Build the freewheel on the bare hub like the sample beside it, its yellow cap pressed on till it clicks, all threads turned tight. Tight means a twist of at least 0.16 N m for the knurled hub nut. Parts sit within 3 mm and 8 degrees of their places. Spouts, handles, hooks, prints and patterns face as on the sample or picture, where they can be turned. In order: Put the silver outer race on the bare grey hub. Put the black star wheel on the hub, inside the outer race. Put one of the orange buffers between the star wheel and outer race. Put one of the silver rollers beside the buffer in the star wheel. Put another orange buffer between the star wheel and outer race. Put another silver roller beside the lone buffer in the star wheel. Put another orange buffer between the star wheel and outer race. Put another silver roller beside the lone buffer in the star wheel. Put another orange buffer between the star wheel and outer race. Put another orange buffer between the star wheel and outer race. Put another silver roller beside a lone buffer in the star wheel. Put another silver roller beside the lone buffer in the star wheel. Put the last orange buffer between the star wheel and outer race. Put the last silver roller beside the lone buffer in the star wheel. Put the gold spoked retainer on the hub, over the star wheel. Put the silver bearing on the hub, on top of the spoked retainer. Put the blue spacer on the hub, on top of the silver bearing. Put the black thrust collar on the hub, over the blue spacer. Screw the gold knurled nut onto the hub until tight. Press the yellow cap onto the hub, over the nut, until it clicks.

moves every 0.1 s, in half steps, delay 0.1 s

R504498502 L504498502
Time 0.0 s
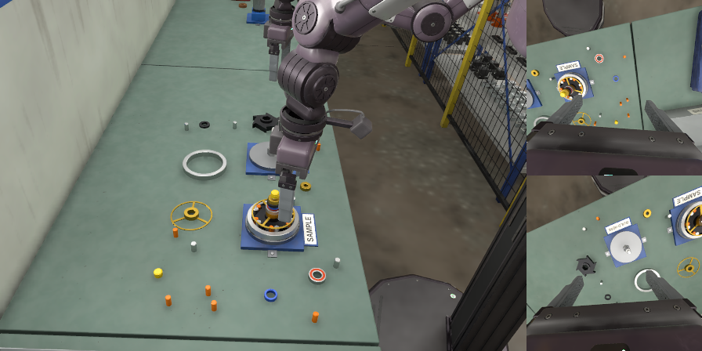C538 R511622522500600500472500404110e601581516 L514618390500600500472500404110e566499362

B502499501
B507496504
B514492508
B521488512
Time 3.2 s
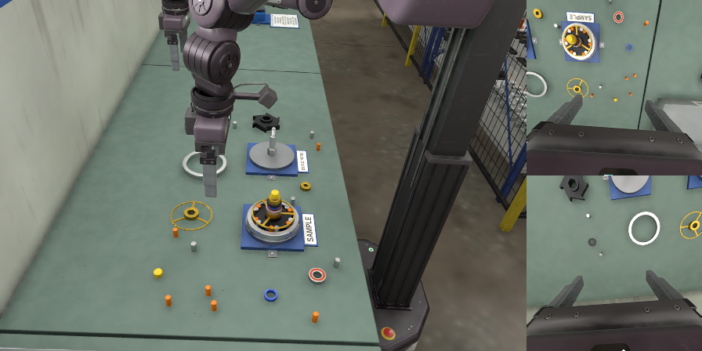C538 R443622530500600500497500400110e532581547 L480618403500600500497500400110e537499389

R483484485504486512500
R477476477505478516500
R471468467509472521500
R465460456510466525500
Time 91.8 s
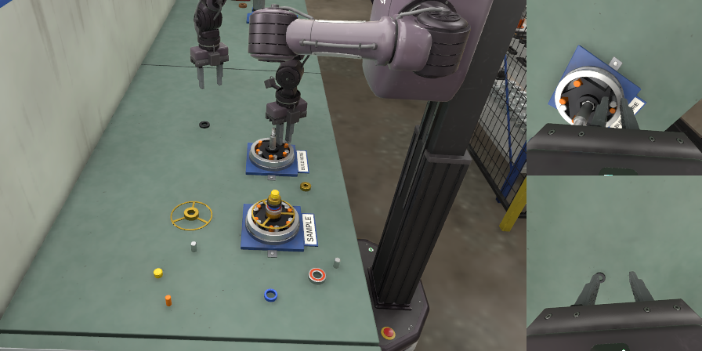C538 R459661570501600500586500550051e521562599 L519675517500600499586500550020e505573454

L535478441
L521496417
L487502406
L460502404
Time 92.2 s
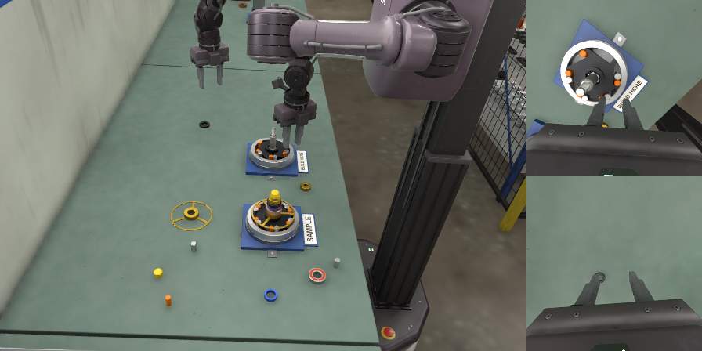C538 R459661570500600500586500550051e521562599 L522672501500600499586501550029e505569439

L447502407e515476404
L445502411e522478411
Re495500494 L443500412500500500500e527482418
L443500412e529482424
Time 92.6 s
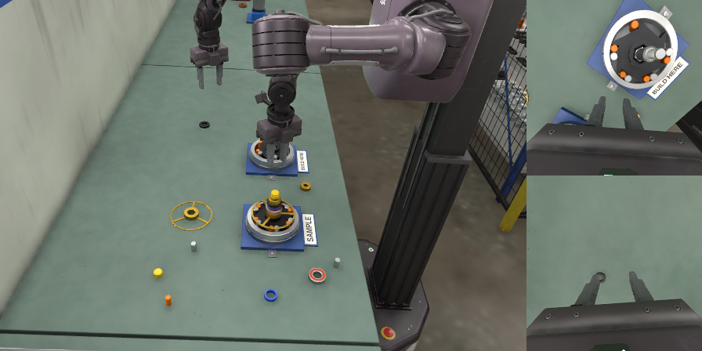C538 R459661570501600500586500550051e521562599 L509672482501600499586500550029e509565419

L440500412501500502500
L443502412
L442500414e536504439
L443502412e535514444
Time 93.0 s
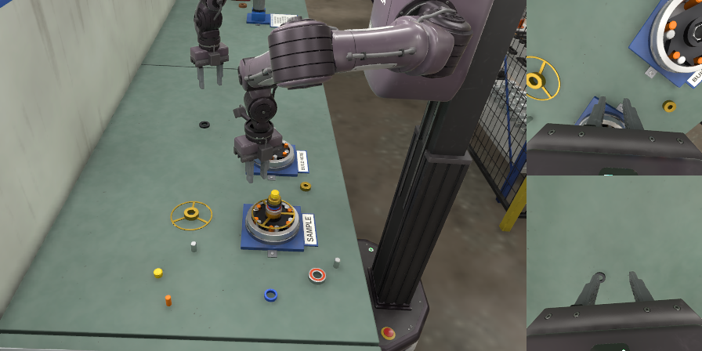C538 R459661570500600500586500550051e521562599 L497672465500600500587500550029e515562407

L442502411
L442500414e527508463
L442500414e523518471
L443502412
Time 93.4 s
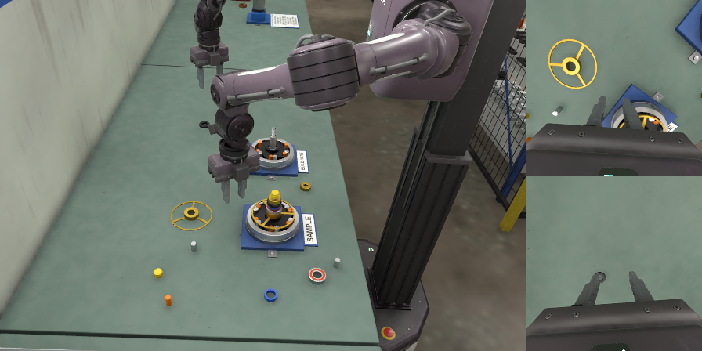C538 R459661570500600500586500550051e521561599 L484673446500600500586500550029e522564396

L443502412
L443502415
L445508418
L455516431
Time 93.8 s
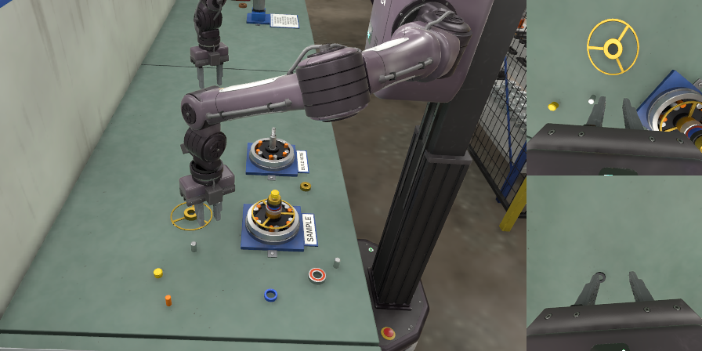C538 R459661570500600500586500550051e521562599 L471674427500600500586500550029e525566392

L470524452
L483522475501500502500
hold
hold
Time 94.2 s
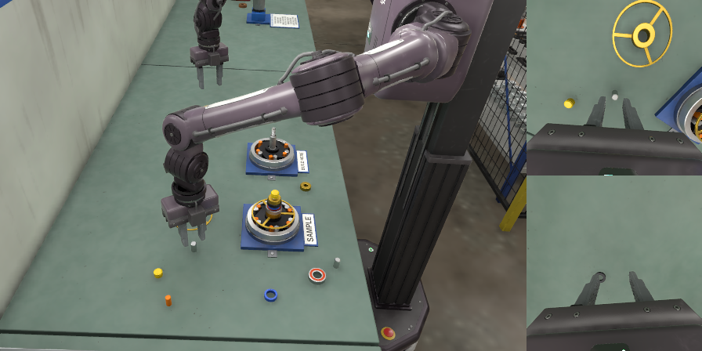C538 R459661570501600500586500550051e521562599 L465679417500600501587500550029e524569394

L504498502
hold
hold
hold
L502498503
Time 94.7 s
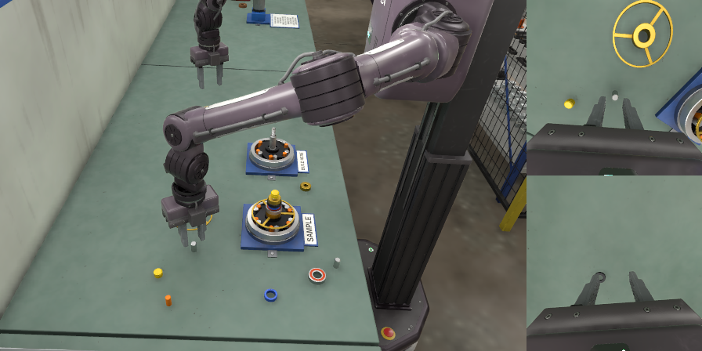C538 R459661570500600500586500550051e521562599 L465679418500600500587500550029e524569394

hold
hold
hold
L504508502
L504518502
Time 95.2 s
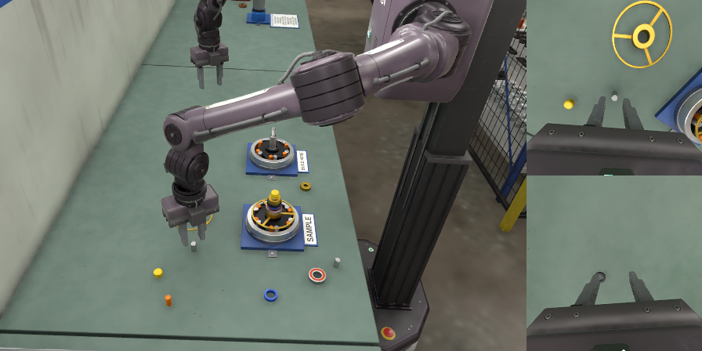C538 R459661570500600500586500550051e521562599 L465679418500600500586500550029e524569394

L504520502
L501514502
L501508502
hold
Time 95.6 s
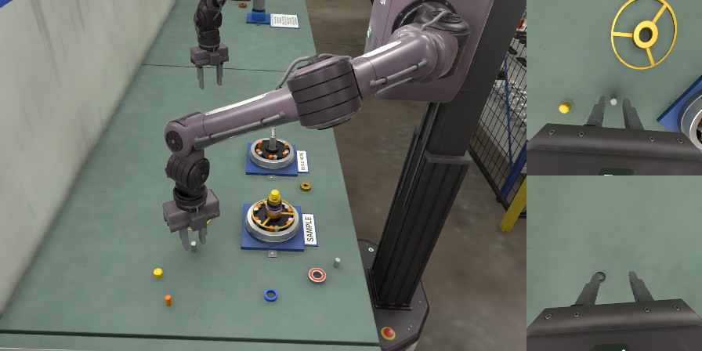C538 R459661570500600500586500550051e521562599 L465683418500600500587500550029e523571395

hold
L503498500500500500479
hold
L503498500
hold
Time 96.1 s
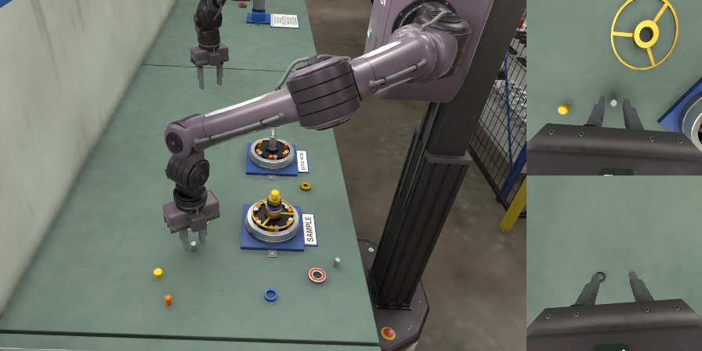C538 R459661570500600500586500550051e521562599 L465683418500600501587500550027e523571395

hold
hold
L502494503
L508478517498502501500
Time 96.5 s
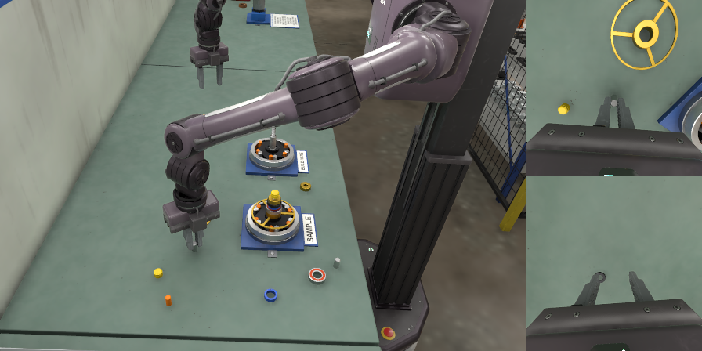C538 R459661570500600500586500550051e521562599 L465683418500600501587500550011e523571395

L515460534498504501500
L524460563500514500500
L533468586499526498500e482476519
L536478597499532498500
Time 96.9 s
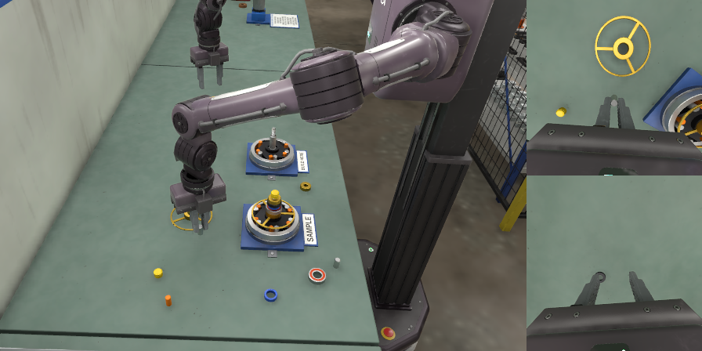C538 R459660570500600500586500550051e521562599 L469676428500600500590500543011e524568394

L538484600500532500500
L538486600500532500500
L538484600502532499500
L538484600502532499500
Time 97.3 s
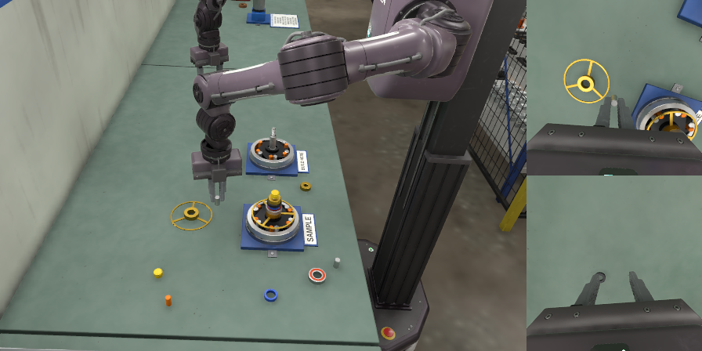C538 R459661570501600500586500550051e521562599 L477673450500600500598500520011e519565400

L537486598500532500500
L536486599500532500500
L538488600500532500500e468494566
L537486598500532500500e470492572
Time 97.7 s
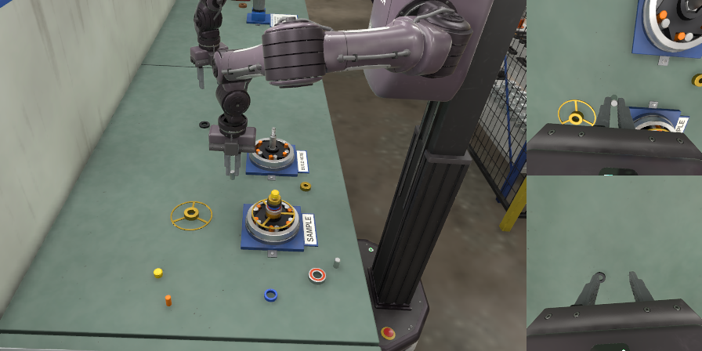C538 R459661570500600500586500550051e521562599 L484670472500600500600500495011e512564412

L537486598500532500500e473496578
L537486598502530499500e478496581
L539488597502530499500e482500581
L537492595500532500500
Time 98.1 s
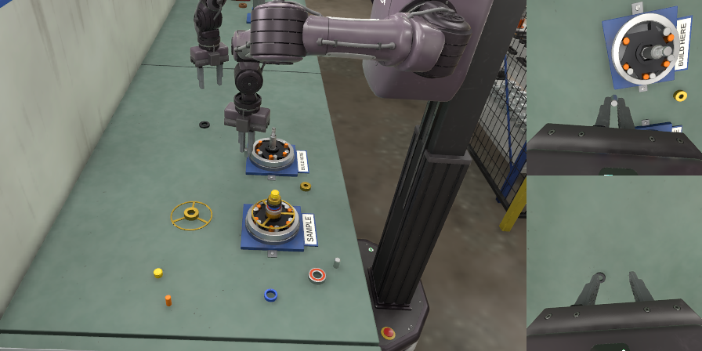C538 R459661570501600500586500550051e521562599 L492667494500600500596500472011e506562428

L534498591501532502500
L528510567501526502500
L517518540500518500500
L508516517
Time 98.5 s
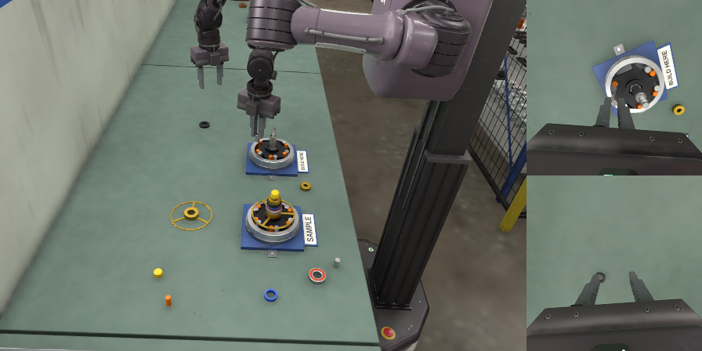C538 R459661571500600500586500550051e521562599 L499668511500600500588500452011e505563445

hold
L503498498503500500500
hold
L502498499
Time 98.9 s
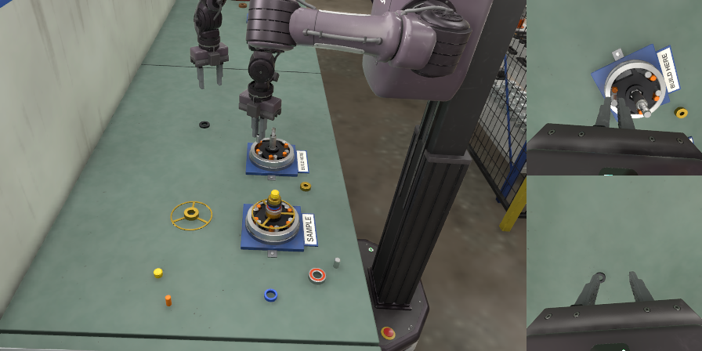C538 R459661570500600500586500550051e521562599 L499670513500600500587500450011e505565448

hold
hold
L501498494
hold
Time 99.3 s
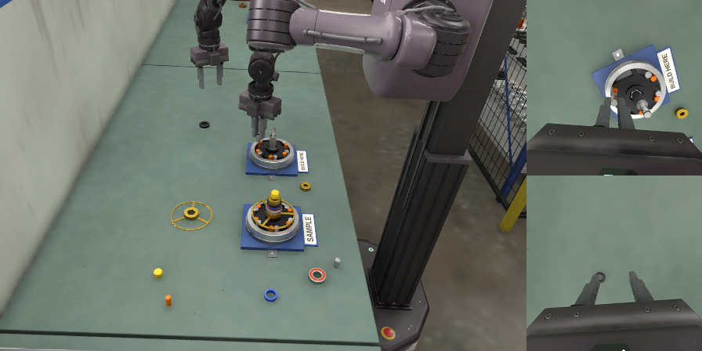C538 R459661570500600500586500550051e521562599 L499670513500600500587500450011e505565447

hold
R503498498
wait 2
L502502499498500501500
L502506499
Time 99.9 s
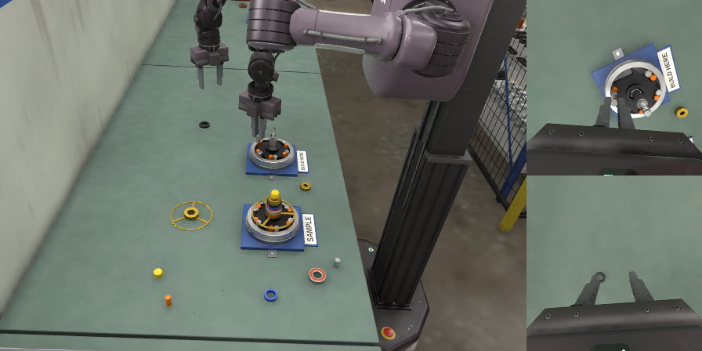C538 R459661570500600500586500550051e521562599 L499670512500600500587500450011e505565447

L502512499
L502516499
L503520498
L503520498
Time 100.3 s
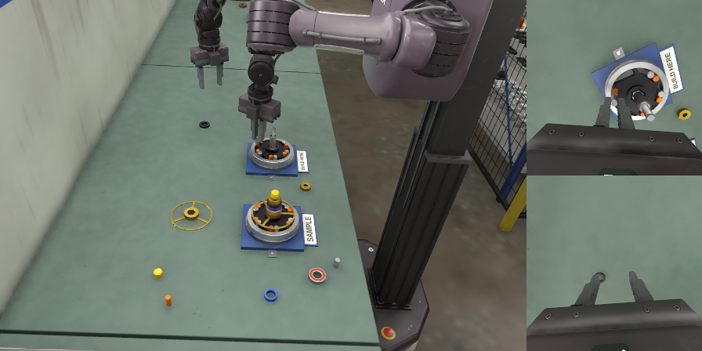C538 R459661570500600500586500550051e521562599 L499672512500600500587500450011e505566449

L502520499500500500500
L502518499
L503512498
hold
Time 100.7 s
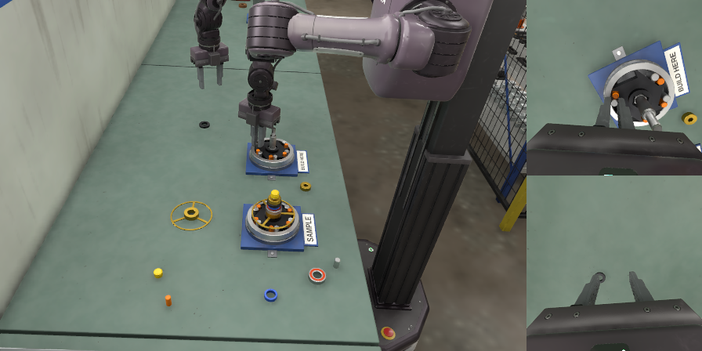C538 R459661570500600500586500550051e521562599 L499677513500600499587500450011e505569450

L503502498
hold
L502498499
hold
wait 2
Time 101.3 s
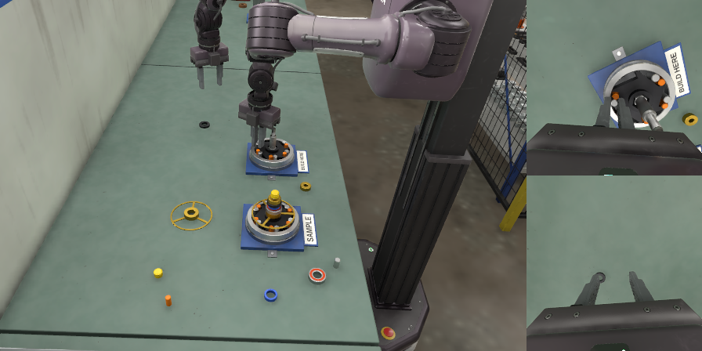C538 R459661570501600500586500550051e521562599 L499677513500600499587500450011e505569450

L502498496500500500509
hold
hold
L502500499
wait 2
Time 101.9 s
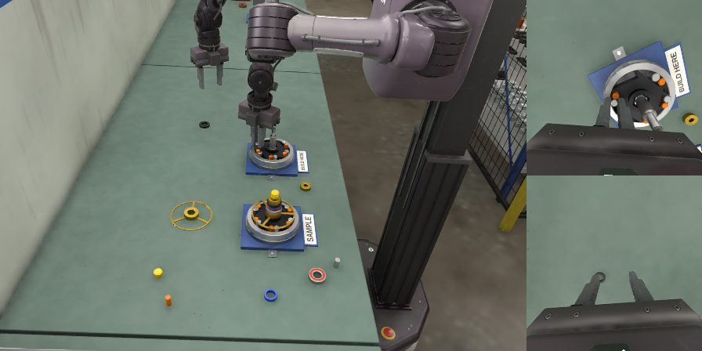C538 R459661570500600500586500550051e521562599 L499677513500600499587500450011e505569450

hold
hold
L502496496
L499484486
L494472469500498500507
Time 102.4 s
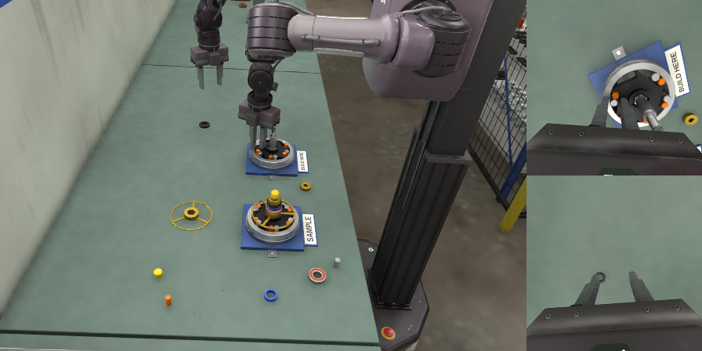C538 R459661570500600500586500550051e521562599 L499676511500600499587500450020e504568449

L485474443500486500500
L477482419500472500500
L472492407500464500500
L471500406500464500500
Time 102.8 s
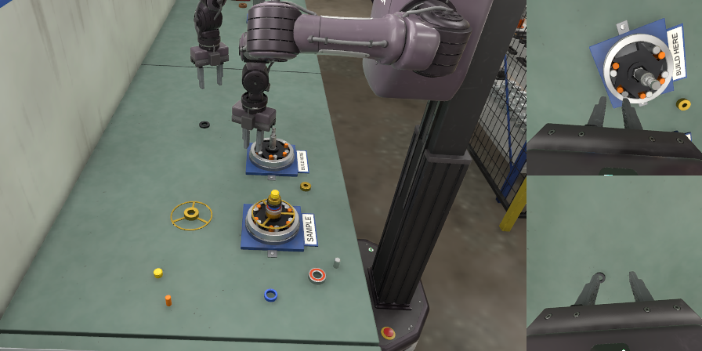C538 R459661570500600500586500550051e521562599 L495672499500600499593500463027e505565438

L472502407500464500500
L475502407500464500500
L474504406500464500500
L473504404500464500500
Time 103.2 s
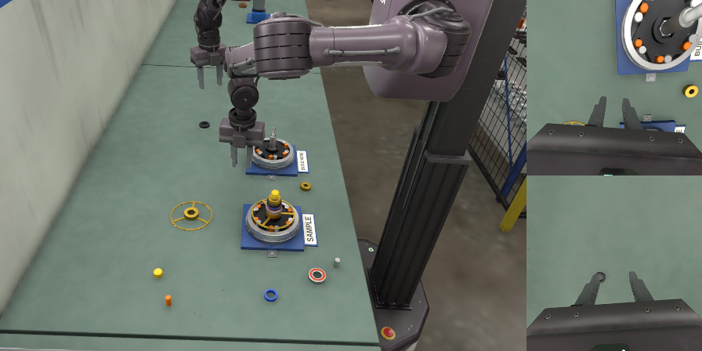C538 R459661570500600500586500550051e521562599 L488673478500600499599500490027e508565421

L471504406500464500500
L472504407498464501500
L474504406498464501500
L474502406500464500500e528496458
